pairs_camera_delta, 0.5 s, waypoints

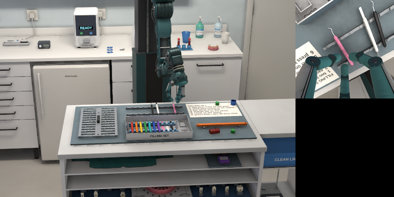R 149 3 2574, -13 91 40, -56 -40 73, 21, tips 0 -18 152, 17 10 153, -16 10 153. Base. Camera 1139, 0 -91 -41

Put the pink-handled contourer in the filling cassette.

position x=+1 y=+43 z=+18 rotation rx=+0.0 ry=+1.0 rz=+0.2 grip=-1 thumb thumb_x=+0 thumb_y=+0 thumb_z=+0 index index_x=+0 index_y=+1 index_z=+0 middle middle_x=+0 middle_y=+0 middle_z=+0 | base forward=+0 left=+0 turn_left=+0.0
